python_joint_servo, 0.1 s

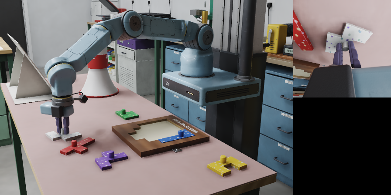R joints -13 74 13 46 -35 71 -38, 730 210 24, 1 0 -100, 66 -75 1, 15. Torso joints 497. Base. Camera 963 1261 446, -43 -85 -29, -89 46 -1
arm.servo_j([-0.226, 1.300, 0.231, 0.797, -0.603, 1.246, -0.656])
arm.gripper.move(0.015)
torso.move(0.497)
base.move(0.000, 0.000, 0.000)

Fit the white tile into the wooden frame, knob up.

arm.servo_j([-0.225, 1.291, 0.230, 0.802, -0.603, 1.251, -0.658])
arm.gripper.move(0.000)
